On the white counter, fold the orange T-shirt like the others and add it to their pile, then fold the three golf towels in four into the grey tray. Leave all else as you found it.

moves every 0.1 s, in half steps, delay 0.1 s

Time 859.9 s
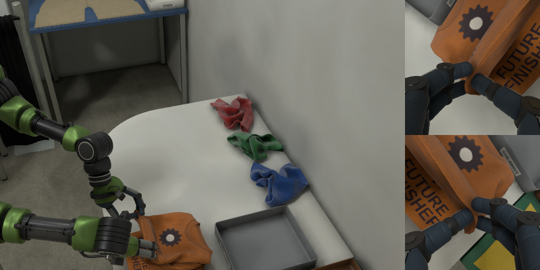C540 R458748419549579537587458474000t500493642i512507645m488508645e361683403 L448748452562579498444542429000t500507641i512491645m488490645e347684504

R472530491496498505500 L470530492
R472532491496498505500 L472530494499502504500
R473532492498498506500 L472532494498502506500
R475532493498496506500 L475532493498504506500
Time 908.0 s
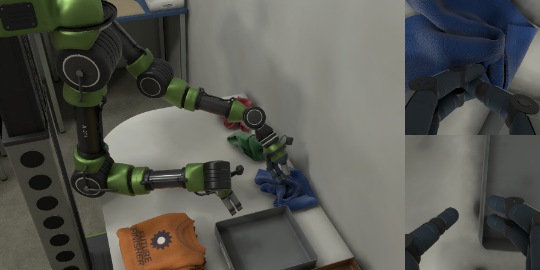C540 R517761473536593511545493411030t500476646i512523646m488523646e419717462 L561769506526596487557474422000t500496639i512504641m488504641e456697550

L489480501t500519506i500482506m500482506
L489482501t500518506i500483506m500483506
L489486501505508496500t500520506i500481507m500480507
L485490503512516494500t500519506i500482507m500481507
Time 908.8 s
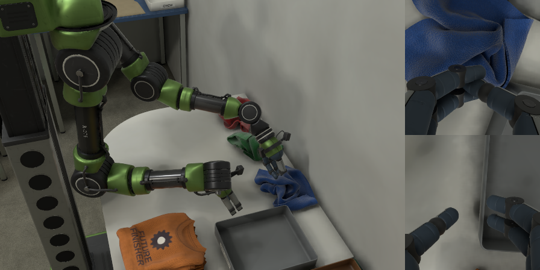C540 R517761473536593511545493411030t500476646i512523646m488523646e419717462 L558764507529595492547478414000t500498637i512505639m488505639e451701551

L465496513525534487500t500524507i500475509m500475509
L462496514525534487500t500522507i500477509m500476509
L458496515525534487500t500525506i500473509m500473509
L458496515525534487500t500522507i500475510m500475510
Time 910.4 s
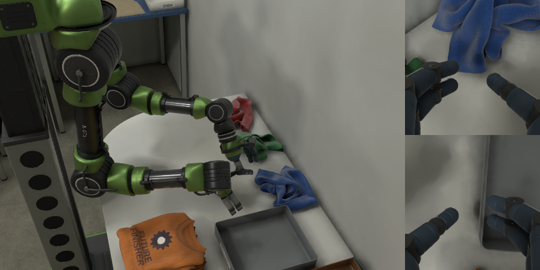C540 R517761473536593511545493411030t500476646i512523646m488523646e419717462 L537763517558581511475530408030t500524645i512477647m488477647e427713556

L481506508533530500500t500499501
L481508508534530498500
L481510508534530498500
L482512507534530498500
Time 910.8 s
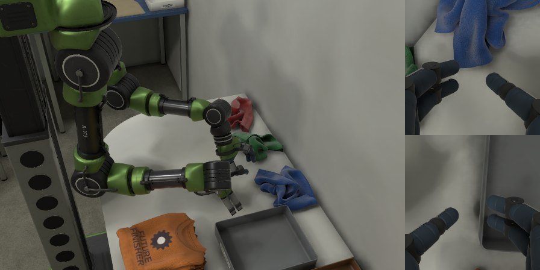C540 R517761473536593511545493411030t500476646i512523646m488523646e419717462 L534764518560578515460546421029t500524645i512478647m488478646e426714555

L482514507533528500500
L484516508533528500500
L485518506533528500500
L485518506533528500500
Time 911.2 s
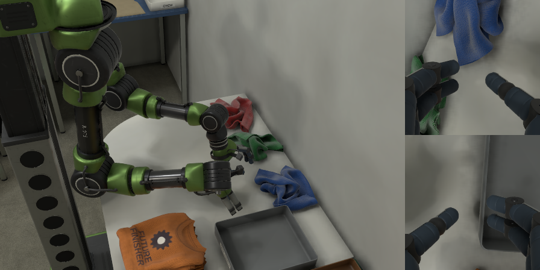C540 R517761473536593511545493411030t500476646i512523646m488523646e419717462 L531767520565574520448561441028t500523646i512478647m488478646e425714554

L488518506531528499500
L488516506528526499500
L489516504528524499500
L492516504526522500500
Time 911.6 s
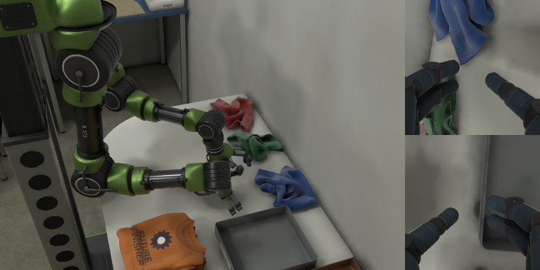C540 R517761473536593511545493411030t500476646i512523646m488523646e419717462 L530770521568570522441570460028t500523646i512478647m488478646e424714553

L492514504523520500500
L493512502520518500500
L495510504516514499500
L496508502513512500500
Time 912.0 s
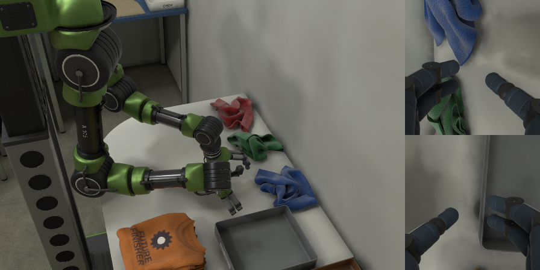C540 R517761473536593511545493411030t500476646i512523646m488523646e419717462 L528772521571566523437575480028t500523646i512478647m488478646e424714553

L496506502508508499500
L496504502506506499500
hold
L497500500503502500500
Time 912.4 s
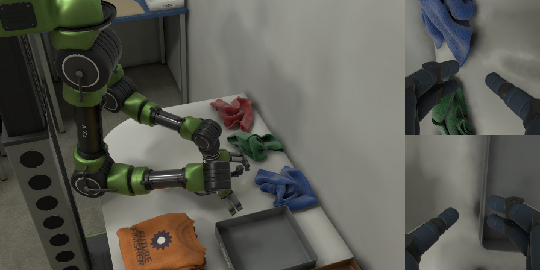C540 R517761473536593511545493411030t500476646i512523646m488523646e419717462 L528774522573565523436576488028t500523646i512478647m488478646e423714552

hold
hold
hold
L504500498
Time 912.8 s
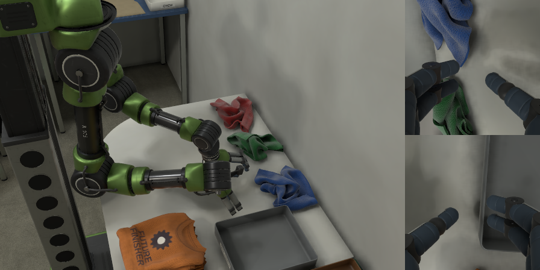C540 R517761473536593511545493411030t500476646i512523646m488523646e419717462 L528774522573564523436576490028t500523646i512478647m488478646e423714552

L509504495
L516508489
L522512484
L528514484
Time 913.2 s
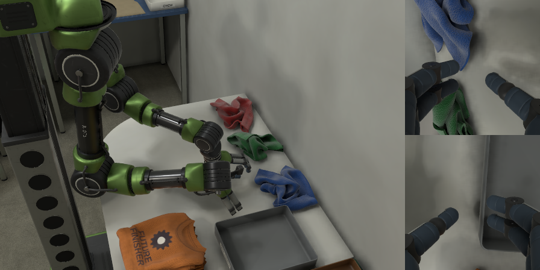C540 R517761473536593511545493411030t500476646i512523646m488523646e419717462 L530775520573564523436576489028t500523646i512478647m488478646e425713551

L529514485
L530510490
L531508496
L530504500
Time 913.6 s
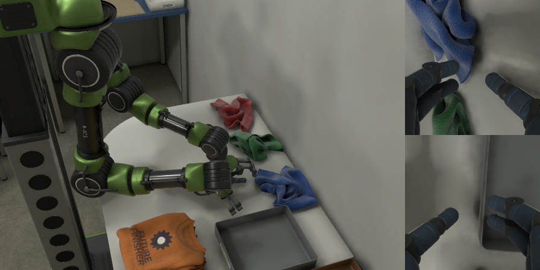C540 R517761473536593511545493411030t500476646i512523646m488523646e419717462 L535777518573564523436576490028t500523646i512478647m488478646e431711548

L530502503
L530500508
L531498509
L530498510
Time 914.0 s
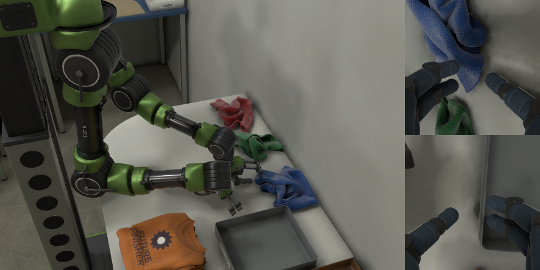C540 R517761473536593511545493411030t500476646i512523646m488523646e419717462 L540778518573564523436576490028t500523646i512478647m488478646e436709546

L530498508
L524500508
L518498506
L509498505
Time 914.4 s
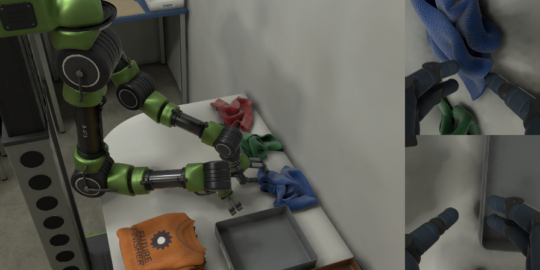C540 R517761473536593511545493411030t500476646i512523646m488523646e419717462 L545778519573564523436576490028t500523646i512478647m488478646e440706545

L503498502
hold
L499498502
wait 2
Lt500496499i500502500m500502500
Lt500491497i500507498m500506498
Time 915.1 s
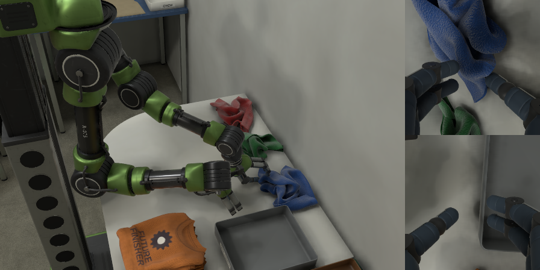C540 R517761473536593511545493411030t500476646i512523646m488523646e419717462 L546778520573564523436576490028t500523646i512478647m488478646e442705545

Lt500486495i500511497m500510497
hold
Lt500490496i500509497m500509497
L500500500t500496499i500504499m500505499
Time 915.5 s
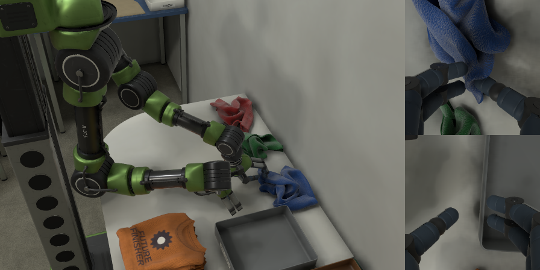C540 R517761473536593511545493411030t500476646i512523646m488523646e419717462 L546778520573564523436576490008t500511642i512486644m488486644e442705545

Lt500496500i500504500m500504500
Lt500498501i500502500m500501501
Lt500500501i500501500m500500501
Li500501500m500500501
Lt500502501i500500501m500499501
L499500502t500501501i500501500m500500501
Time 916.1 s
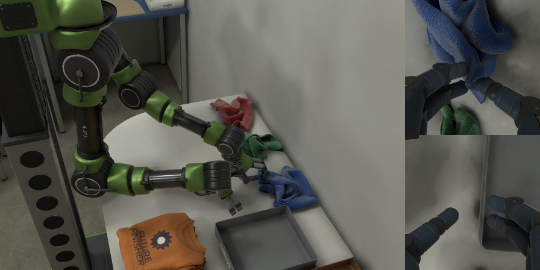C540 R517761473536593511545493411030t500476646i512523646m488523646e419717462 L547778520573564523436576490004t500509643i512488645m488489645e442705545

Lt500496499i500505499m500504499
Lt500490496i500509497m500508497
L499500502t500483491i500514494m500514494
Lt500481490i500517493m500515493
Lt500479488i500519491m500517492
L500500500t500480488
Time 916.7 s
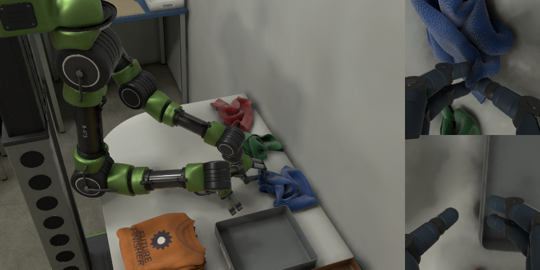C540 R517761473536593511545493411030t500476646i512523646m488523646e419717462 L547779520573564523436576490000t500506642i512491645m488492644e443705545

Lt500478486i500520490m500518491
Lt500477486
Lm500518491
Li500520490
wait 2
L490486500
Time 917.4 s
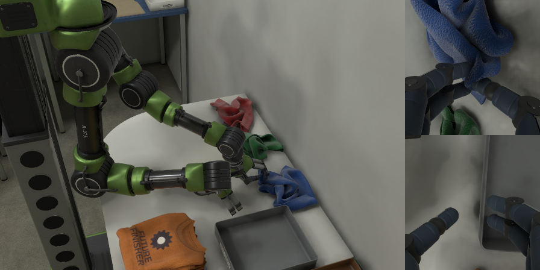C540 R517761473536593511545493411030t500476646i512523646m488523646e419717462 L547779520573564523436576490000t500506642i512491645m488493644e443705545

L482474501
L474464500
L473460502
L473460502
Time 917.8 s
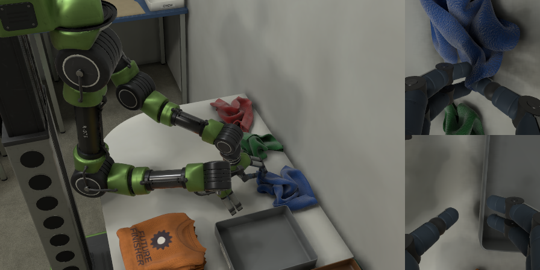C540 R517761473536593511545493411030t500476646i512523646m488523646e419717462 L545775519573564523436576490000t500506642i512491645m488493644e440706546

L477462500
L482474501
hold
hold
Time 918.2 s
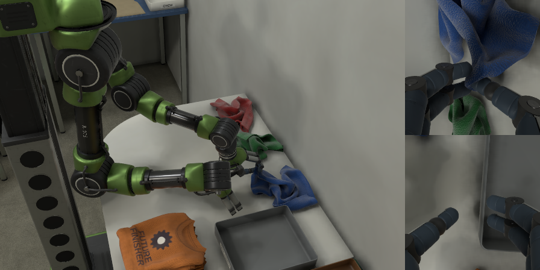C540 R517761473536593511545493411030t500476646i512523646m488523646e419717462 L542770520573564523436576489000t500506642i512491645m488493644e436709547

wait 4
L497496500
L497492500
L497486500498498499500
L497478500
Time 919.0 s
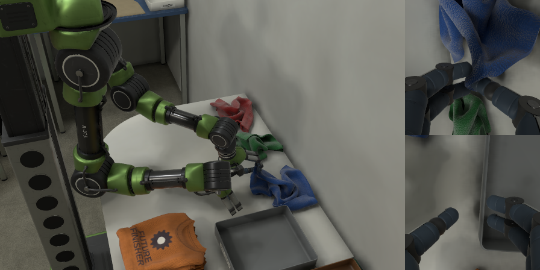C540 R517761473536593511545493411030t500476646i512523646m488523646e419717462 L541769520573564523436576490000t500506642i512491645m488493644e435709548

L494472501500498497500
L492466501500498497500
L489460501498498496500
L488456503498498496500
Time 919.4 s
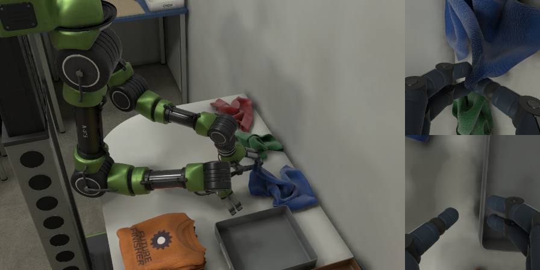C540 R517761473536593511545493411030t500476646i512523646m488523646e419717462 L541765520573564523437577488000t500506642i512491645m488493644e434710548

L486452505498498496500
L485452506499498494500
L482450507499498494500
L480452507499498494500
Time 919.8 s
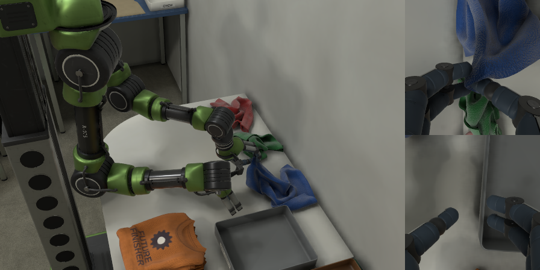C540 R517761473536593511545493411030t500476646i512523646m488523646e419717462 L539758520575562523439578487000t500506642i512491645m488493644e431711549

L478452509498498496500
L478454509498498496500
L477454510498498496500
L476456512499498494500
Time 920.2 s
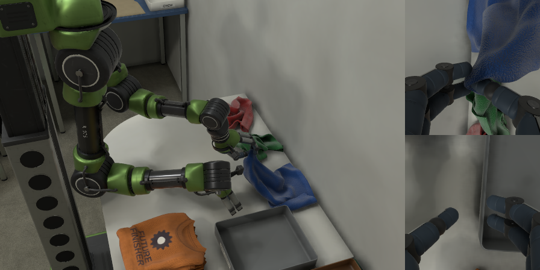C540 R517761473536593511545493411030t500476646i512523646m488523646e419717462 L536750521576561523441579485000t500506642i512491645m488493644e428712551

L475458513499498494500
L475458513499496494500
L473460512
L473462512498496496500
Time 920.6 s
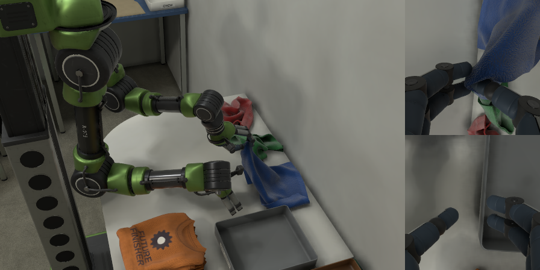C540 R517761473536593511545493411030t500476646i512523646m488523646e419717462 L532743523577559524443581484000t500506642i512491645m488493644e424714552

L471464515498498493500
L468466518496496492500
L465466523497496490500
L464466528497496490500
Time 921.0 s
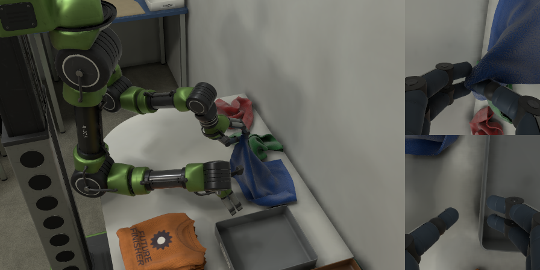C540 R517761473536593511545493411030t500476646i512523646m488523646e419717462 L528737525579557525446582482000t500506642i512491645m488493644e420715554

L459466534497496490500
L455468539496496492500
L451468543495496491500
L449470547496496489500
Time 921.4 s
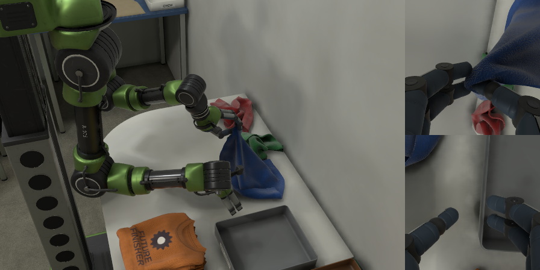C540 R517761473536593511545493411030t500476646i512523646m488523646e419717462 L522732530581553525451585479000t500506642i512491645m488493644e414717558

L447470550497496490500
L444472553497496490500
L442472556497496490500
L440474558497496490500
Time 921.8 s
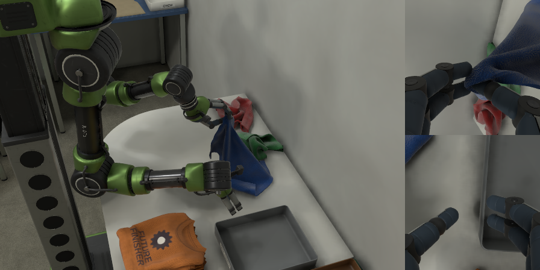C540 R517761473536593511545493411030t500476646i512523646m488523646e419717462 L515728537583550525455586477000t500506642i512491645m488493644e404718563

L440476558496496492500
L440476558496496492500
L445480556496496492500
L448482551498496493500
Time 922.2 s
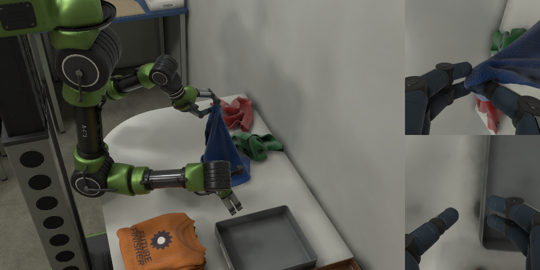C540 R517761473536593511545493411030t500476646i512523646m488523646e419717462 L504723548585546526460588474000t500506642i512491645m488493644e392718569

L454484543498496493500
L462486536
L472492526499498494500
L481494518
